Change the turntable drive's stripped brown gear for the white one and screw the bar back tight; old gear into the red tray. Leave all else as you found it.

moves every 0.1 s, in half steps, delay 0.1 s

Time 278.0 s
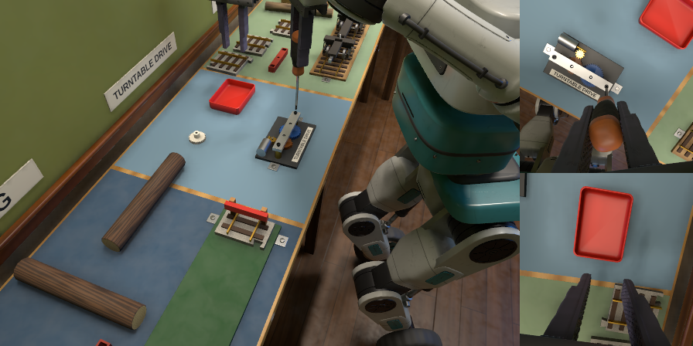C547 R480636486500600500407500538040e542585527 L519618438500600500492500600029e528548363

L498500501500612500500e490522500
L498502501500614500500
L500500500500614500500
L500500500500612500500e493518500
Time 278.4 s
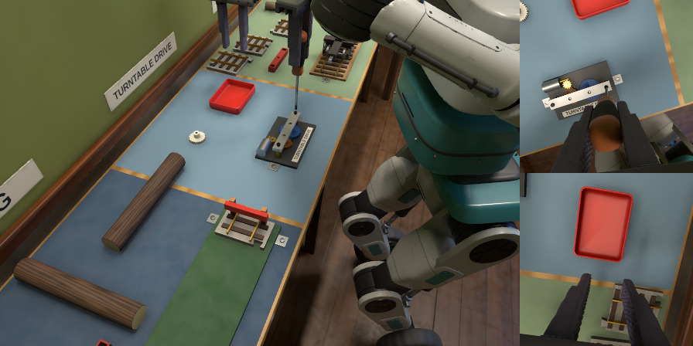C547 R480636486500600500407500538040e542585527 L519618438501600500570499571029e525554363

L500500500501612502500
L501500502501614502500
L501500502498614501500e495518504
L501502502498614501500
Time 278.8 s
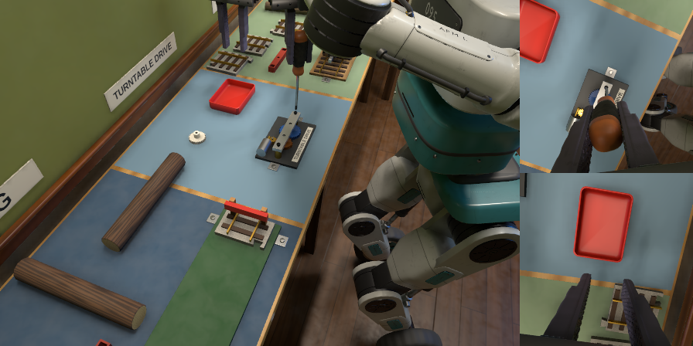C547 R480636486500600500407500538040e542585527 L519618438500600500600500494029e524558364

L500500500500614500500e496514501
L500500500500612500500
L500500500501612502500
L503500500500614500500e497514500
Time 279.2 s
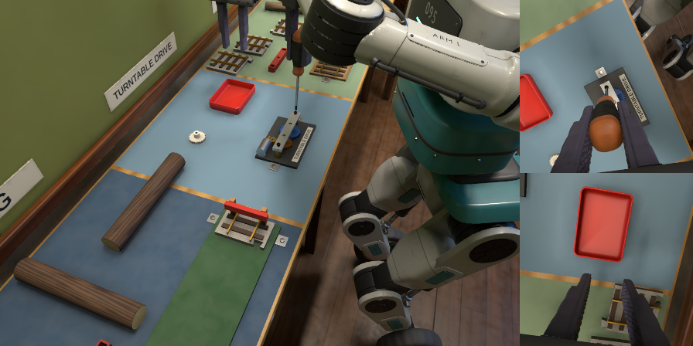C547 R480636486500600500407500538040e542584527 L519618439500600500561500421029e523562364

L500500500500614500500
L500500500500612500500
L500500500500612500500e497512500
L502502499500606500500
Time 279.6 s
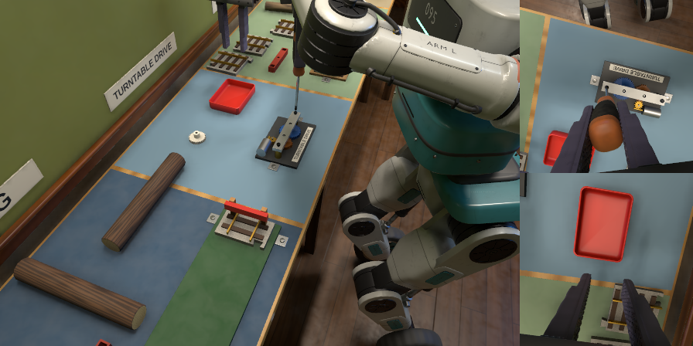C547 R480636486500600500407500538040e542585527 L519619439500600500480500402029e522565365

L502510499500566500500
L500516500500516500500
L498512501500456500500
L500506500500410500500e502490496
